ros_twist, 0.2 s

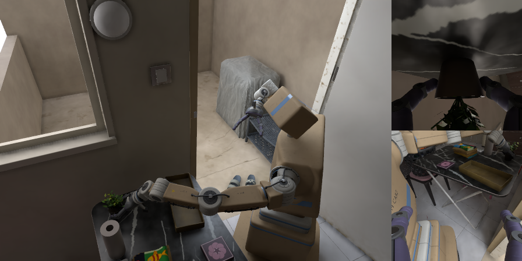R 289 -80 887, 6 88 -47, 99 -13 -10, 126, tips 0 -74 146, 0 74 147. L 742 489 702, 73 18 -66, -24 97 0, 59, tips 0 41 146, 0 -35 147. Camera 122 1077 1742, 29 -74 -60, -93 -38 1

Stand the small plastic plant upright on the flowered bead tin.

right_twist: {linear: {x: 0.000, y: 0.000, z: 0.000}, angular: {x: 0.00, y: 0.00, z: 0.00}}
right_gripper: {position: 0.126}
right_thumb: {thumb_x: 0.000, thumb_y: 0.000, thumb_z: 0.000}
right_index: {index_x: 0.000, index_y: 0.000, index_z: 0.000}
left_twist: {linear: {x: 0.000, y: 0.000, z: 0.000}, angular: {x: 0.00, y: 0.00, z: 0.00}}
left_gripper: {position: 0.044}
left_thumb: {thumb_x: 0.000, thumb_y: 0.013, thumb_z: -0.005}
left_index: {index_x: 0.000, index_y: 0.016, index_z: -0.005}
